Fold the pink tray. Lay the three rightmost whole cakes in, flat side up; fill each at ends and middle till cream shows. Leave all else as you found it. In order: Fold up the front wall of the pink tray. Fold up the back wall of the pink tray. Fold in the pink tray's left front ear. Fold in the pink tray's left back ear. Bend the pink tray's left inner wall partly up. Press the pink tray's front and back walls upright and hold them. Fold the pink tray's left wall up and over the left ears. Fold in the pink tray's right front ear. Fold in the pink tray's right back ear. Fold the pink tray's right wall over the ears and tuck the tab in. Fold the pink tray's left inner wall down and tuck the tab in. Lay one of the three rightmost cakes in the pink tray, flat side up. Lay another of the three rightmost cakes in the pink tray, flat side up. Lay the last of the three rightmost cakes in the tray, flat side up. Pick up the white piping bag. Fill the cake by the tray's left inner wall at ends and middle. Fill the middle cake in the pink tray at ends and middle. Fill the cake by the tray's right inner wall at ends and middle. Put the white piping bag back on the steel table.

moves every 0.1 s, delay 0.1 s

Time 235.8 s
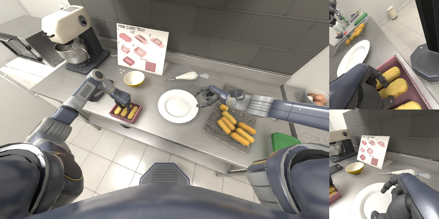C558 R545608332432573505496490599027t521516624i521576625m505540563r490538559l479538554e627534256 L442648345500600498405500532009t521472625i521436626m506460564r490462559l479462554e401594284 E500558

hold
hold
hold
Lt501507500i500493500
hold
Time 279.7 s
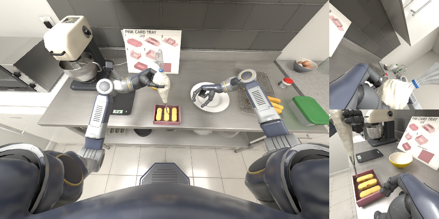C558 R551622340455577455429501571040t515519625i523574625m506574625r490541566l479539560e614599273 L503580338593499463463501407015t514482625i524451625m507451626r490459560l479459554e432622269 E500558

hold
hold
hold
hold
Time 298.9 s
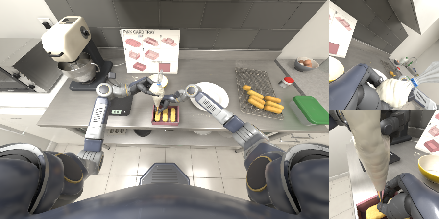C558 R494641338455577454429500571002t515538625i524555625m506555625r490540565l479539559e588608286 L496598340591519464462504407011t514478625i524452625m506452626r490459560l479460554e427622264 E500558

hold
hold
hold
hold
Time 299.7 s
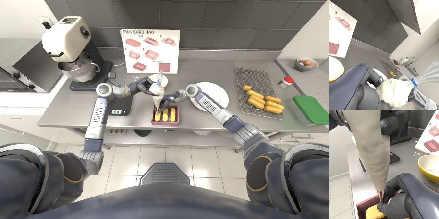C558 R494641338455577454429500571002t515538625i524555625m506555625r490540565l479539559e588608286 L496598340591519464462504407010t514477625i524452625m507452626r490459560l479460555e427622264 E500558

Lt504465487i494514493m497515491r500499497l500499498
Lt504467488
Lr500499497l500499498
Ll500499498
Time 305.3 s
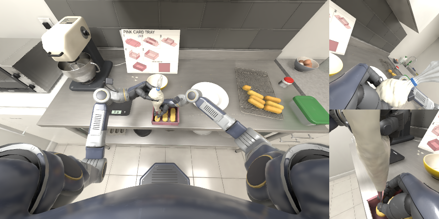C558 R493641330455577454429500571002t515538625i524555625m506555625r490540565l479539559e590610281 L496598332591519464462504407010t514476625i524452625m507452626r490459560l478460554e431625257 E500558

Lt504465487i495515493m497515491r500499498l501499499
Ll500499498
Lr500499497l500499498
Ll500499498
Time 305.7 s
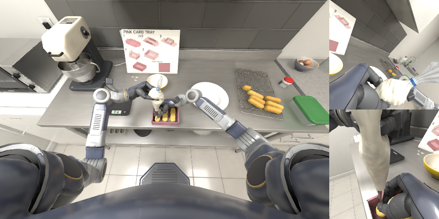C558 R493641330455577454429500571002t515538625i524555625m506555625r490540565l479539559e590610281 L496598332591519464462504407001t513471624i522454624m507454625r490458558l478459553e431625257 E500558

Lr500499498
Lt504473490i497512494m498511493
Lt504477492i498510495m498510494l500500499
Lt504480494i498509496m498509495
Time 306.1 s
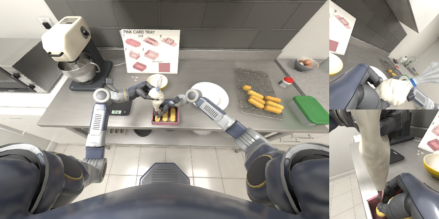C558 R493641330455577454429500571002t515538625i524555625m506555625r490540565l479539559e590610281 L496598332591519464462504407001t513471624i523454624m506454625r490457556l478458551e431625257 E500558

Lt503482495i497507497m499508496
Lt503483495m499507496
Lt503483495i497506497
Lt503483496
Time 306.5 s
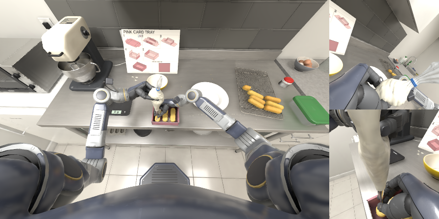C558 R493641330455577454429500571002t515538625i524555625m506555625r490540565l479539559e590610281 L496598332591519464462504407005t514473624i523453625m506453626r490457556l478458551e431625257 E500558

Lt503484496m499507496
Li498505498
Lm498506497
hold
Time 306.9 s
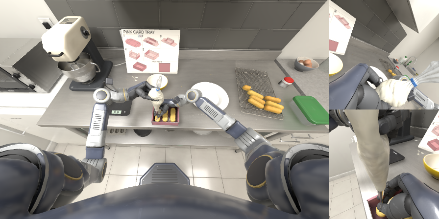C558 R493641330455577454429500571002t515538625i524555625m506555625r490540565l479539559e590610281 L496598332591519464462504407005t514475625i524455624m508454625r490457556l478458551e431625257 E500558

hold
Lt502483496
hold
Li498505498
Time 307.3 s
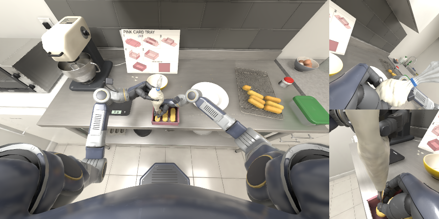C558 R493641330455577454429500571002t515538625i524555625m506555625r490540565l479539559e590610281 L496598332591519464462504407006t514475625i524454624m506453626r490457556l478458551e431625257 E500558

hold
hold
hold
hold
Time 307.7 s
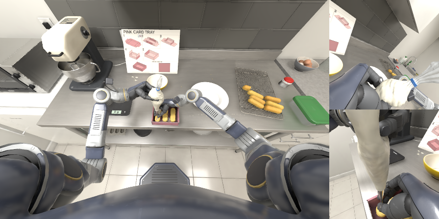C558 R493641330455577454429500571002t515538625i524555625m506555625r490540565l479539559e590610281 L496598332591519464462504407006t513475625i524454624m506453626r490457556l478458551e431625257 E500558

hold
hold
hold
hold
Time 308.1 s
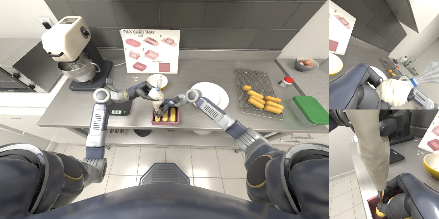C558 R493641330455577454429500571002t515538625i524555625m506555625r490540565l479539559e590610281 L496598332591519464462504407006t513474625i524454624m506453626r490457556l478458551e431625257 E500558

hold
hold
hold
hold
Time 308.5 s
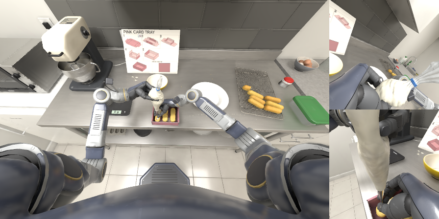C558 R493641330455577454429500571002t515538625i524555625m506555625r490540565l479539559e590610281 L496598332591519464462504407006t513474625i524454624m506453626r490457556l478458551e431625257 E500558

hold
hold
hold
Lt503485497i498505498m500506497
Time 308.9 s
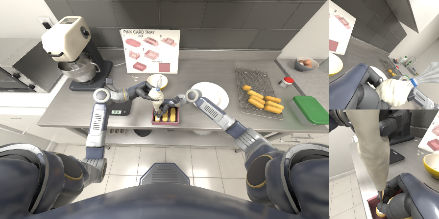C558 R493641330455577454429500571002t515538625i524555625m506555625r490540565l479539559e590610281 L496598332591519464462504407006t513474625i524454624m506453626r490457556l478458551e431625257 E500558

Lt502487497i498504498m500505497
Lt502488498i499503499m499504498
Lt502489498l501500501
Lt502489498r500501501
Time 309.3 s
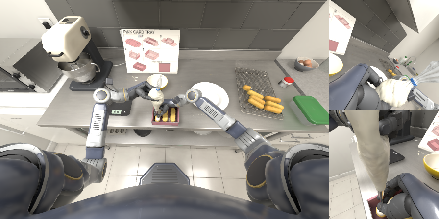C558 R493641330455577454429500571002t515538625i524555625m506555625r490540565l479539559e590610281 L496598332591519464462504407007t513476625i524454624m506453626r490457556l478458551e431625257 E500558

Lt502489498i499503499m500503498
Lr500501502l500501502
Lt502490498
Li499503499
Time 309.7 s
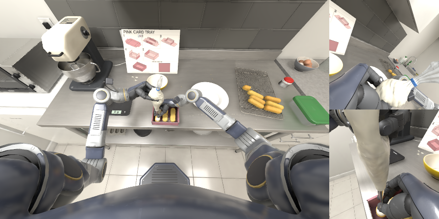C558 R493641330455577454429500571002t515538625i524555625m506555625r490540565l479539559e590610281 L496598332591519464462504407008t514476625i524453625m507452626r490458558l478459553e431625257 E500558

Lr500500501l501500501
R500498499 L500497499
R500494499 L500494499
R500489498 L500490498r500501501l500500501
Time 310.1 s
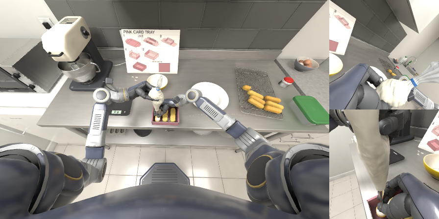C558 R493640330455577454429500571002t515538625i524555625m506555625r490540565l479539559e590610281 L496598333591519464462504407008t514476625i524453625m507452626r490458559l479459554e430625257 E500558

R502485498 L502486498
R505483499 L505482499
R511486499e509494500 L510485499
R518493498e511497494 L517493498
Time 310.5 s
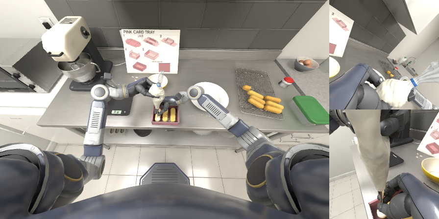C558 R495634330455577455429500571002t515538625i524555625m506555625r490540565l479539559e592608282 L497592333591519464462504407008t514476625i524453625m507452626r490459560l478459554e429624260 E500558

R521499498e509501489 L522498498
R521500498e508501489 L522499498
R517501498e506500491 L517501498
R510506498500500500500e503502494 L509506498
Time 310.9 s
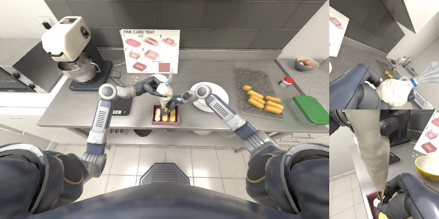C558 R502633330454577455429500571002t515538625i524555625m506555625r490540565l479539559e596608278 L505591332591519463462504408008t514476625i524453625m507452626r490459560l478459555e429624262 E500558

R504509499 L503508498
R501509499 L501509499
R499509499 L500509499
R499510499 L500510499
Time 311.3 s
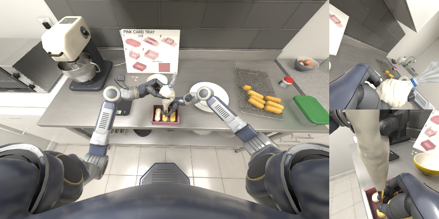C558 R505637330454576455430500571002t515538625i524555625m506555625r490540565l479539559e596609275 L508594332591518464462504407008t514476625i524453625m507452626r490459560l478459555e431625261 E500558

R500509499 L499508499
R500506499 L499506498
R500503499 Le498499499
L500501499
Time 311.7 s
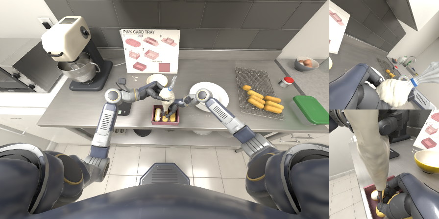C558 R505640330454576455429500571002t515538625i524555625m506555625r490540565l479539559e595610274 L508598332591519464462504407008t514476625i524453625m507452626r490459560l478459555e432625259 E500558

R500500499
hold
hold
hold
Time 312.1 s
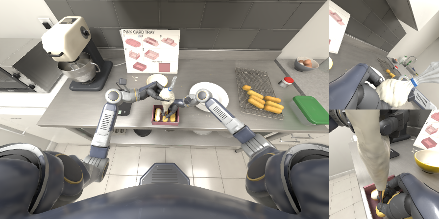C558 R505641330454577455429500571002t515538625i524555625m506555625r490540565l479539559e595610274 L508598332591519464462504407008t514476625i524453625m507452626r490459560l478459555e432625259 E500558

hold
hold
hold
Lt502488498m499505498
